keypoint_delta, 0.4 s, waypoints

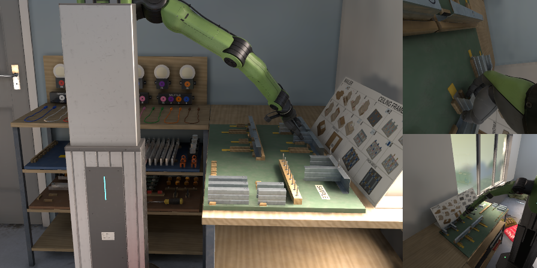R 418 528 1800, 62 78 -11, 3 11 99, 33, tips 15 23 125, 23 70 125, 6 70 125, -10 40 65. Base. Camera 579, 0 28 96, 100 0 0

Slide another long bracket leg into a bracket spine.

R503470505493505503491506494t499500499i500500500m500500500r500500501 B500500500
